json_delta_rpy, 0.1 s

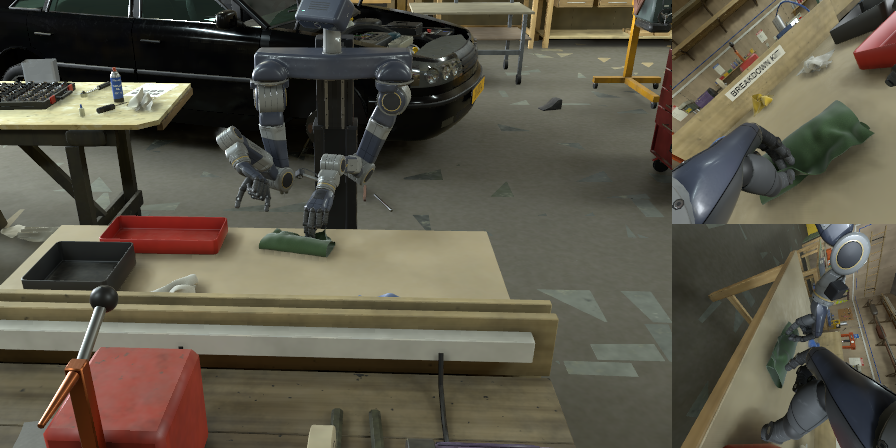R 377 -239 907, 55 -14 -82, 24 97 0, 58, tips 15 -3 124, 15 96 125, 6 43 74, -10 40 66, -22 39 60. L 461 -44 855, 26 -8 -96, -93 26 -27, 3, tips 15 -37 125, 24 -55 126, 6 -55 125, -10 -40 66, -21 -39 59. Base. Camera 2278 143 1744, -90 -6 -43, -6 100 -1

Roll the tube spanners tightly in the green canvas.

{"right": {"grip": 0.59}, "left": {"position": {"x": -0.6, "y": 0.1, "z": -0.4}, "rotation": {"roll": 0.3, "pitch": 0.9, "yaw": 0.0}, "grip": 0.00, "thumb": {"thumb_x": 0.1, "thumb_y": -1.5, "thumb_z": 0.0}, "index": {"index_x": 0.0, "index_y": 2.0, "index_z": 0.1}, "middle": {"middle_x": 0.0, "middle_y": 1.6, "middle_z": 0.0}}}
